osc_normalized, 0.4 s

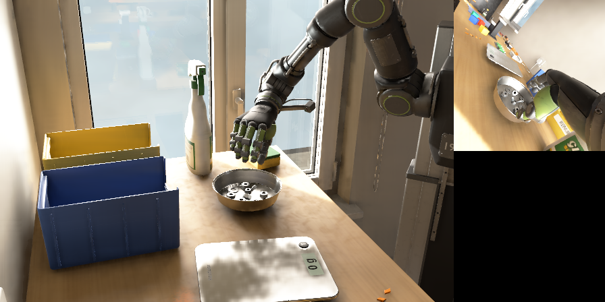R 308 -408 82, 43 2 -90, 90 5 44, 56, tips 16 13 114, 25 84 113, 6 86 114, -11 83 111, -28 82 98. Camera 1200 -2 530, -81 -43 -40, -47 88 0

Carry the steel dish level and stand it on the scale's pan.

[-0.118, 0.030, -0.115, 0.005, -0.125, -0.002, 0.36, 0.000, 0.061, 0.000, 0.000, -0.080, 0.001, 0.000, -0.040, 0.001, 0.000, -0.056, -0.001, 0.001, -0.023, -0.001]
